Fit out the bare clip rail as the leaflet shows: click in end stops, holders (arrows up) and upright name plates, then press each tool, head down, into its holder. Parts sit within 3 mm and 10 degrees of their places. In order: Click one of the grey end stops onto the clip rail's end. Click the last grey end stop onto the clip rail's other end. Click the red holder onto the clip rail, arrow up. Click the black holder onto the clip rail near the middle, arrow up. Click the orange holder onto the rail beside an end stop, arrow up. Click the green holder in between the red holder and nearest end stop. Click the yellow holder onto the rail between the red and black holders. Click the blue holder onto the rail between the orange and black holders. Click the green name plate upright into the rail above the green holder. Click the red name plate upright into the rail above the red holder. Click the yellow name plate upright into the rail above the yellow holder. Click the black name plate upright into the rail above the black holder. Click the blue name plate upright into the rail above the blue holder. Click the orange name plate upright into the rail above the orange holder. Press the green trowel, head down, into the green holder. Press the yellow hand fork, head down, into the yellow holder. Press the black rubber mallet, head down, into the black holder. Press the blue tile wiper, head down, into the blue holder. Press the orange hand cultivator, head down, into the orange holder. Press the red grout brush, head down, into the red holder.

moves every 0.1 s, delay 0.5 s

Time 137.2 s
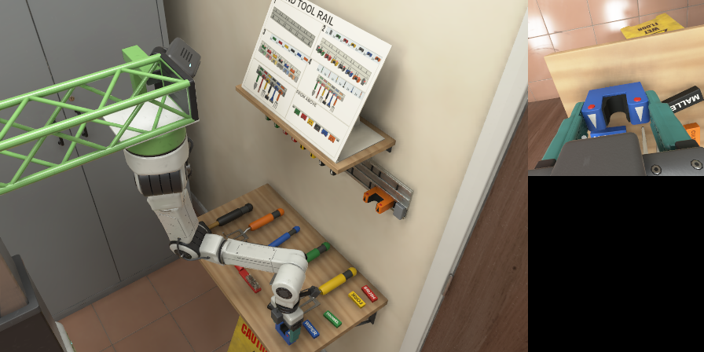C543 R516836439500600499442500581069e444783482

hold
R500499500
R500491500
R500479501501500499500e499500498
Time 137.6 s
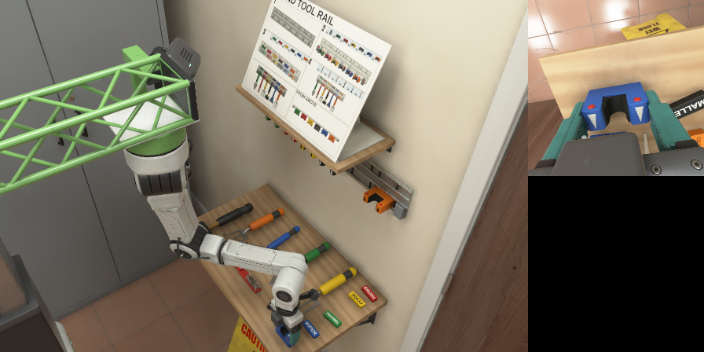C543 R516839439500600499442500581069e444783483

R503465505504500495500e499499501
R506456509508500490500e500498506
R508454515511499487500e501497510
R510456519512499486500e502497511
R512459521512500485500e503496512
R513461522512500485500e503496513
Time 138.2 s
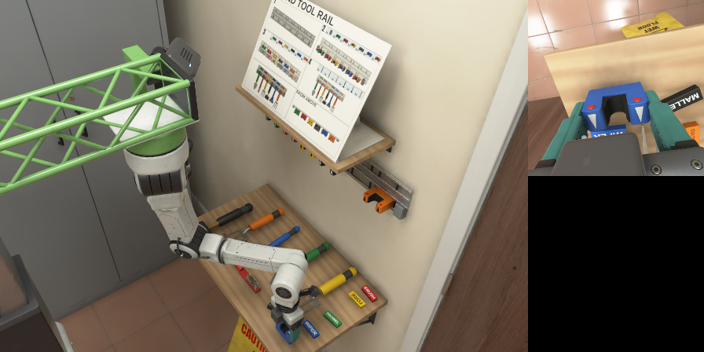C543 R516833440502600500442501581069e444783483

R513463523512499485500e503495514
R514464524512499485500e503494515
R514465524512500485500e503494516
R514466525512500485500e503493518
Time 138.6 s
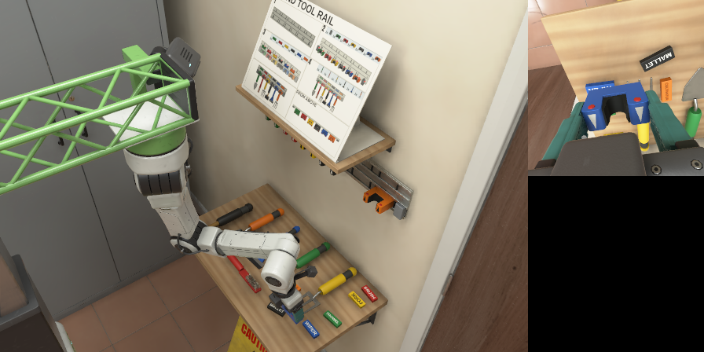C543 R520814446521597515441500581069e444782486

R514466525512500485500e503492519
R514466525512499485500e503491520
R515467525511499485500e502490520
R515468525511500485500e501489521
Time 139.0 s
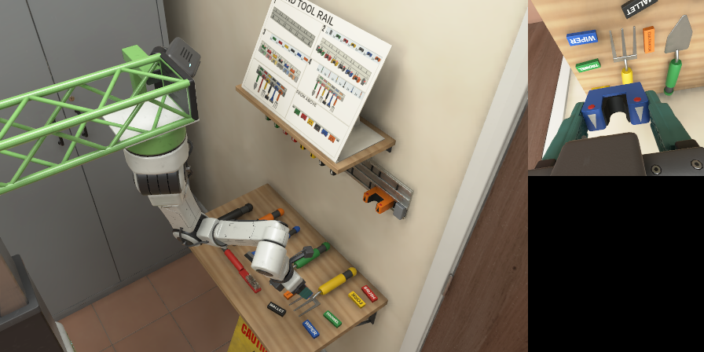C543 R527797457543584532441500581069e446779494

R515468526512500485500e501488523
R515468526512500484500e501487523
R516468527512500484500e500486523
R516468527512500485500e499485522
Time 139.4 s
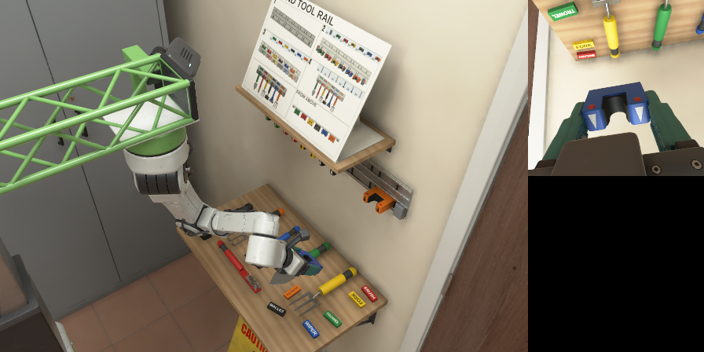C543 R532785466558569544440499580069e447776500

R517468527512500485500
R518468528511500485500
R519469530511500484500
R521470531512500484500
